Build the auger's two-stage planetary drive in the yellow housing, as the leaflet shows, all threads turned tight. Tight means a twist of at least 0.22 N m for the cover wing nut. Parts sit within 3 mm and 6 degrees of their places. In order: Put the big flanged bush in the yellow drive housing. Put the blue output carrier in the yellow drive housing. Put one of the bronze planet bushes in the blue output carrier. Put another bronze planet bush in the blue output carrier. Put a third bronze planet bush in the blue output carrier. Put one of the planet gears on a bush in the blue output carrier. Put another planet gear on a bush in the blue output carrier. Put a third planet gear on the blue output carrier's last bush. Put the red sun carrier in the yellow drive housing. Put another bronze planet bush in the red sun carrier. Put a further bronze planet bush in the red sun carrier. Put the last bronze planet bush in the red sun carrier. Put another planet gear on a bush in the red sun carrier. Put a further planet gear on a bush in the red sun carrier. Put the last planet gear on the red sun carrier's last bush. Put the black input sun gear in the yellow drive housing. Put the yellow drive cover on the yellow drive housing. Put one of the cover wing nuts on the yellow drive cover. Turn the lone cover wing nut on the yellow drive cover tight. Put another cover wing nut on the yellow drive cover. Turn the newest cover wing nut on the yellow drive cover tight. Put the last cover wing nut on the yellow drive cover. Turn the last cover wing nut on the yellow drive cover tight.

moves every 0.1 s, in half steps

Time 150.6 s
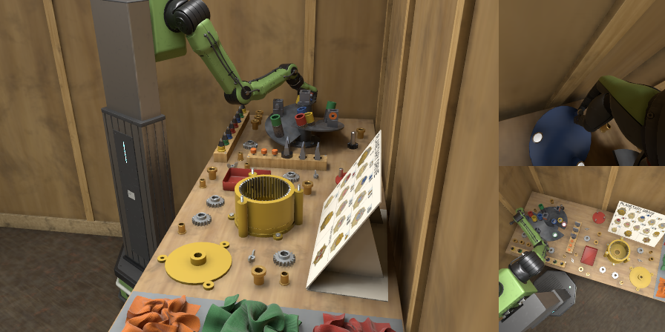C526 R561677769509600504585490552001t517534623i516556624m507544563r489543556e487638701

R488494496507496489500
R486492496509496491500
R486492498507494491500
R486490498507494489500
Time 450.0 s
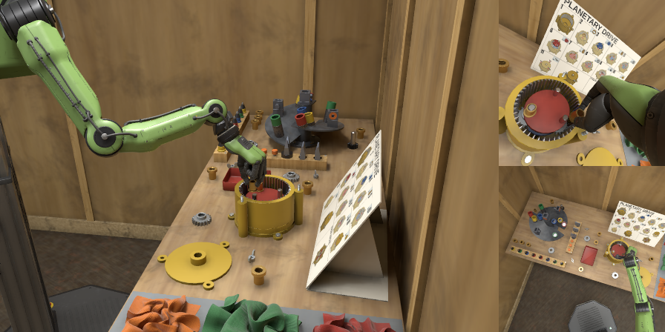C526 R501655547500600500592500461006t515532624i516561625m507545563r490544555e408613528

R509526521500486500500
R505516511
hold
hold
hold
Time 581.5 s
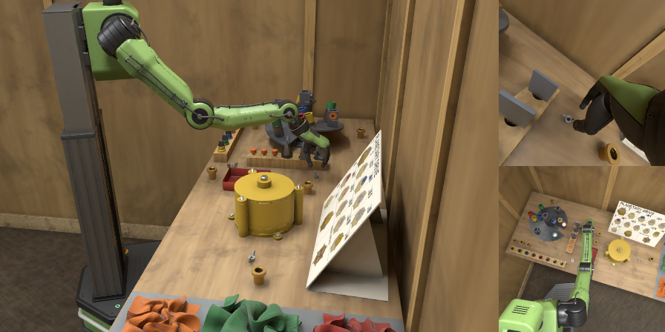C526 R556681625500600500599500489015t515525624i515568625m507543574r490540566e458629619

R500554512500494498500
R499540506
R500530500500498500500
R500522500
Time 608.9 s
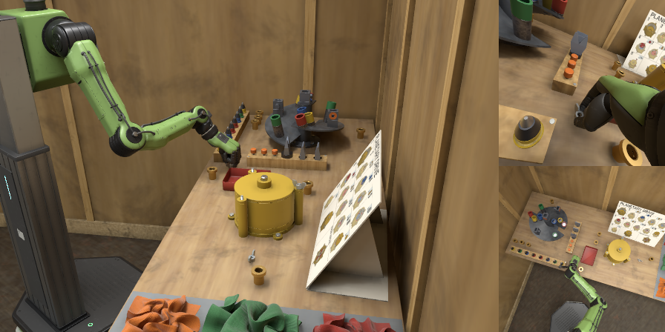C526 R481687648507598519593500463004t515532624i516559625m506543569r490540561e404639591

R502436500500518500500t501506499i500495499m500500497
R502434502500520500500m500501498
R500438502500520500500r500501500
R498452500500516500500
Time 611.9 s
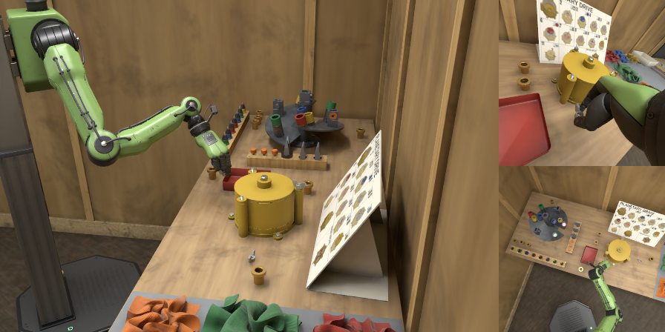C526 R479666589517598511555500416005t515532625i515560626m507544566r490542560e393636566

R553440464498526500500
R554434458498530500500
R550436458500530500500
R539454463502524500500
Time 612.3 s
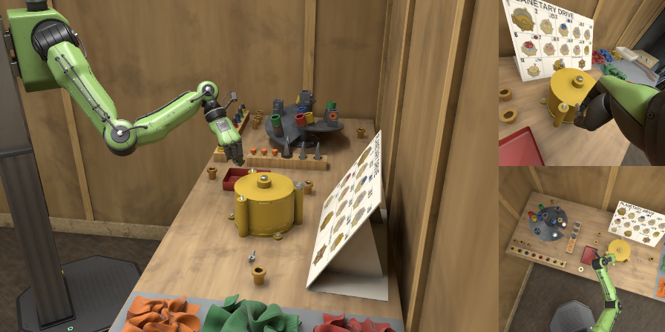C526 R490653580519598507536500407005t515532625i515560626m507544566r490542560e406629569

R528474469500518498500
R514490482
R503498492500502500500
R498500500500500500500
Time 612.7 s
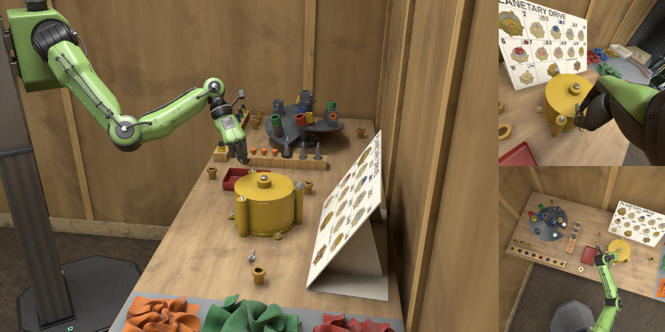C526 R493651577520598506531500405005t515532625i515560626m507544566r490542560e410626570

hold
hold
hold
R507502505500494500500
R517506508500488500500
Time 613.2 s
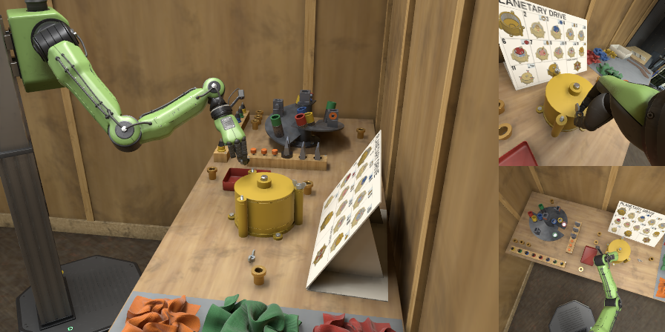C526 R494651577520598507532500405005t515532625i515560626m507544566r490542560e410627570

R527510513500482500500
R532516514500480500500
R527520511500484500500
R515520508500488500500
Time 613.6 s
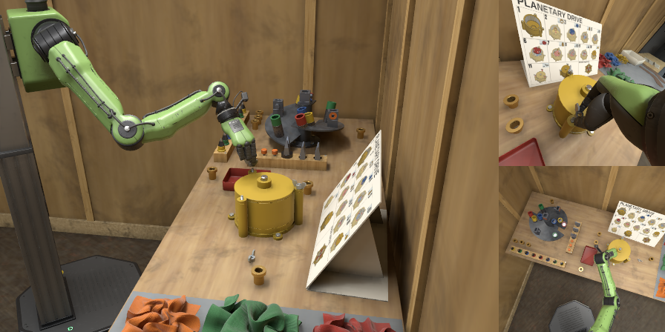C526 R499655580518598509544500410005t515532625i515560626m507544566r490542560e412627573

R505512505i501493498
hold
R500500500
hold
hold
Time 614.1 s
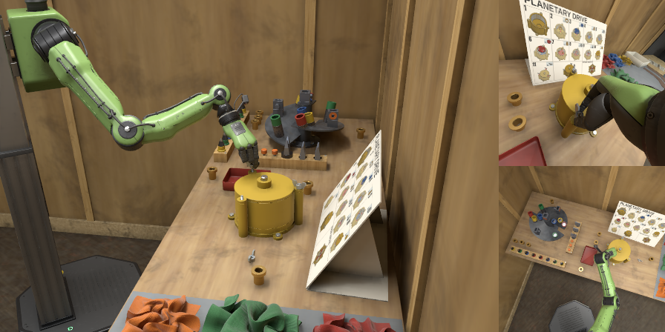C526 R500656581518598510546500411005t515532625i515560626m507544566r490542560e411627573

hold
R500502502
R500506502500498500500
R500508500
R500506500
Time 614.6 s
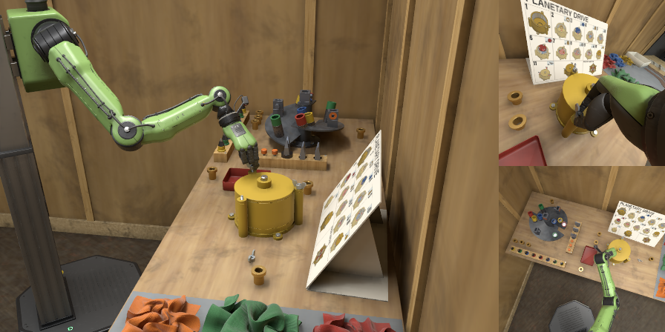C526 R500658581518598510547500412005t515532625i515560626m507544566r490542560e411628573

R500506500
R500506500
R500506500500498500500
R500506500
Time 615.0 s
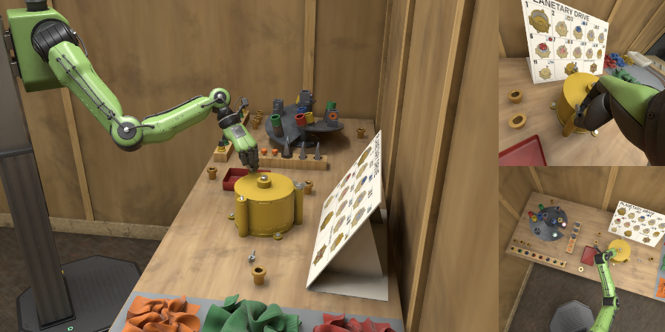C526 R500659581518598510548500412006t515532625i516560626m507544566r490542560e411628573

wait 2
Rt501508498r500500499
Rt501507498
Rt501508498i501493498
Rt501509497i501492497m500500499r500500499
Rt501511497i501490497m500500498r500501498
Rt502512497i502490497m500500497
Rt501506499i501495499m500500499
Rt500499500i500501500m500500502r500499501
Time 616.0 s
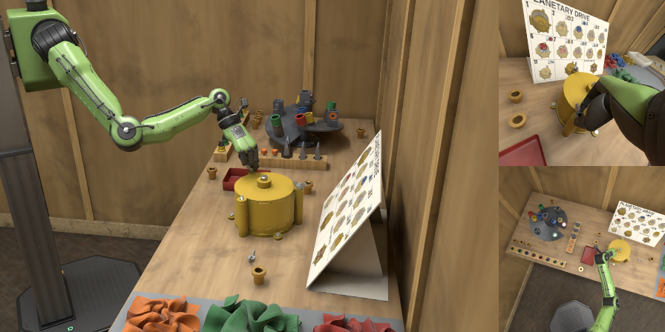C526 R500659581518598510548500412005t515532625i516560626m507544564r490543557e410628573

Rt500498500i500502500m500500502
Rt500497500i499503500
Rt500496500i499504500r500500501
Rt500493500i499508500m500500502r500499502
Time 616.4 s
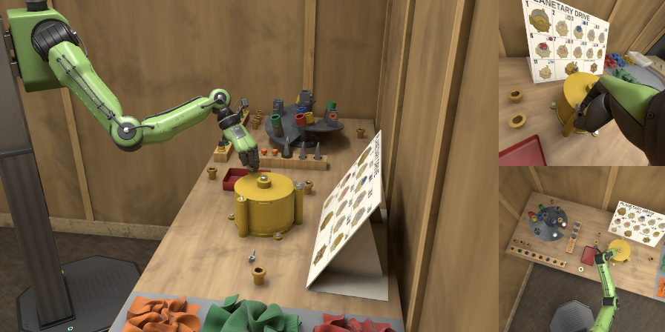C526 R500659581518598510548500412010t515528625i515563626m507544566r490542558e410628573

Rt500491500i500510500r500499505
Rt500494500m500500502r500499505
Rm500500502r500499505
Rm499500505
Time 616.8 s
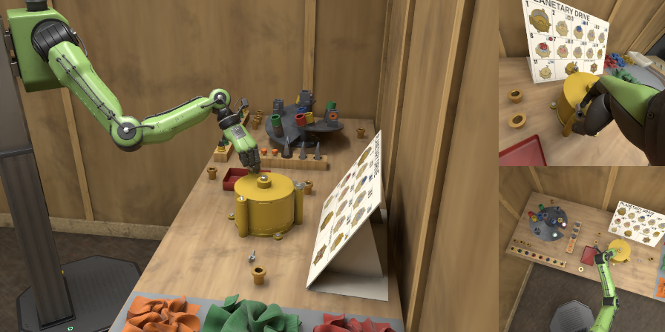C526 R500659581518598510548500412023t515521625i515573626m507544568r490540564e410628573

Rm499499505
Rm500499504r500500501
Rm500500502
hold
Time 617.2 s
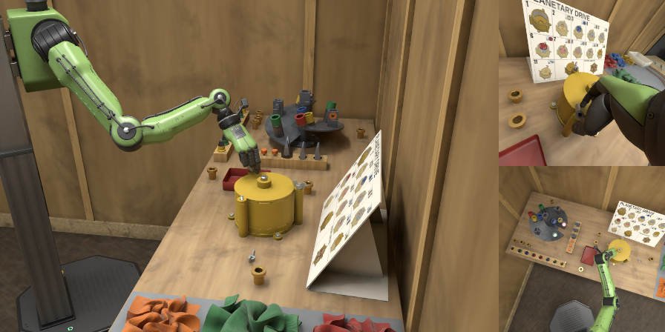C526 R500659581518598510548500412023t515520625i515573626m506543574r490540566e410628573

R487498504
R466494514500502500500
R455494524500500500500
R460496531500494500500
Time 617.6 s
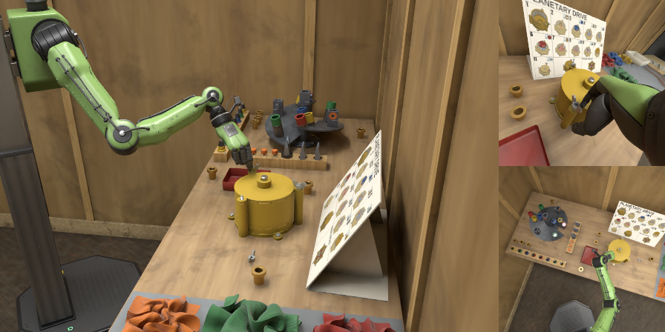C526 R493658584518598510548500412023t515520625i515573626m506544574r490540566e407630571

R479498538500486500500
R503500539500480500500
R526502532500480500500
R540502517500486500500
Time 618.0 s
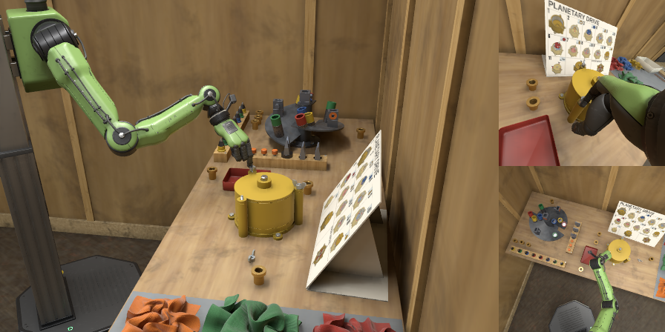C526 R494658590517598512558500419024t515520625i514574626m506544574r490540566e406632573

R545500498
R541500477500504500500i501500500
R523504463500514500500
R499504458500520500500i500504500
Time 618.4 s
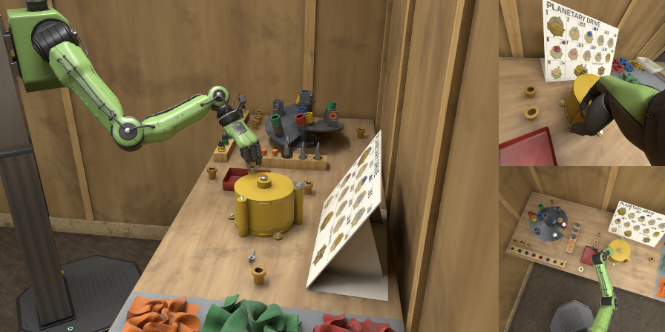C526 R501658586518598511555500416021t515520625i516569625m506544574r490540566e410629575

R476504467500520500500i499505500
R460502485500516500500i499505500
R457500505
R462500525500496500500i499501500
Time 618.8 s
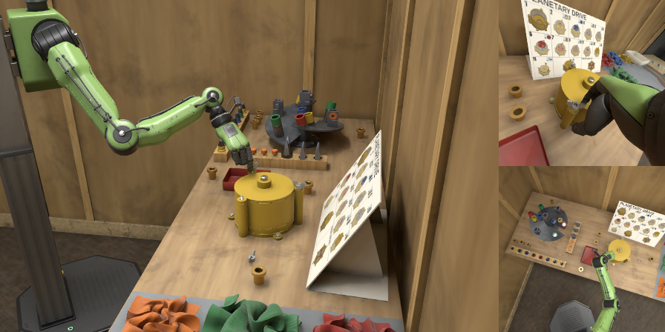C526 R494659583519598510547500412025t515520625i515577625m506544574r490540566e407630571

R481500540500484500500
R501500542500478502500i499496500
R524500533500480500500i500494500
R542500519500486500500i501493500
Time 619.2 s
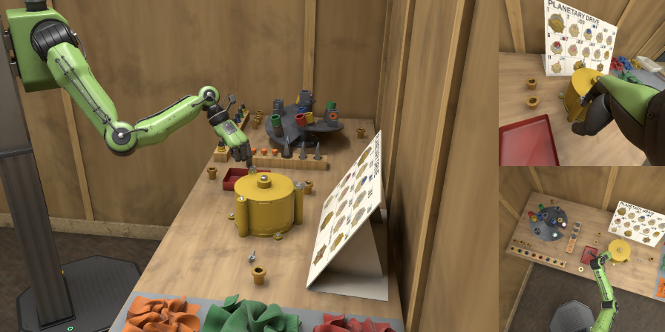C526 R494659590517598512558500419024t515520625i514574625m506544574r490540566e406632573

R549500498i501496500
R543500477500504498500i501498500
R525504463500514500500
R501504458500520500500i500504501
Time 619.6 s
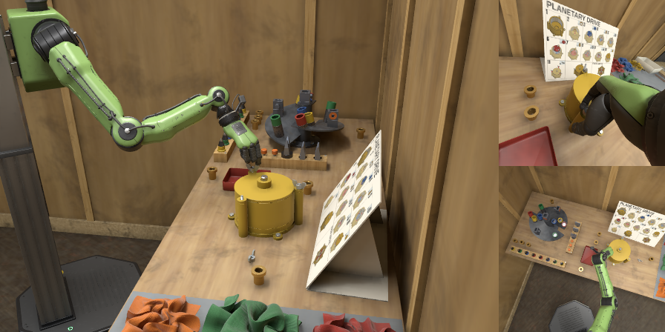C526 R501658586517598511555500416020t515520625i516568625m506544574r490540566e410629575

R478502467500520500500i500506501
R460502483500516500500i499506501
R455502502i499504500
R461500523500496500500
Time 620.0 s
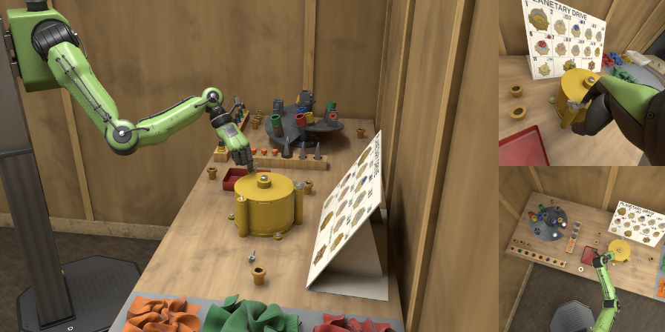C526 R494659584519598510547500412025t515520625i515577626m506544574r490540566e407630571

R479500538500484500500
R503500543500478502500i499496499
R524500533500480502500i500494499
R542500519500486500500i501493499
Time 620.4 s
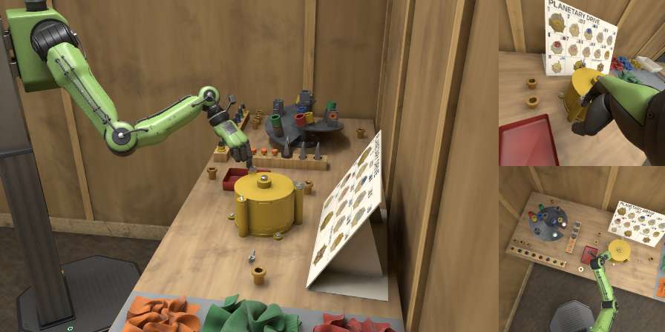C526 R494659590516598512559500419024t515520625i514575625m506544574r490540566e406632573

R549500498500494498500i501495500
R543500477500504498500
R525502463500514500500i501501501
R501504458500520500500i500505501
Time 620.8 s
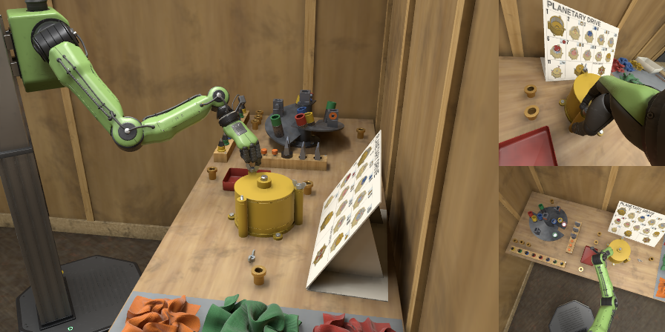C526 R501659586517598511555500416020t515520625i516567625m506544574r490540566e410629575

R478504465500520500500i500506501
R460502483500518500500i499506500
R455500502500508500500i499504500
R461500523500496500500
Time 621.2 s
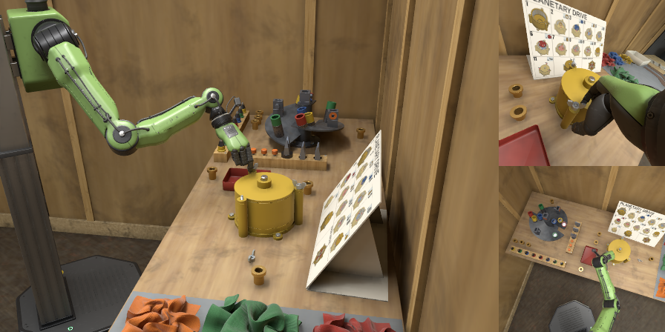C526 R494659584519598510548500412025t515520625i515577626m506544574r490540566e407630571

R479500538500484500500i499499500
R503500543500478502500i499496500
R524500533500480502500i500494500
R540500519500486500500i501493500
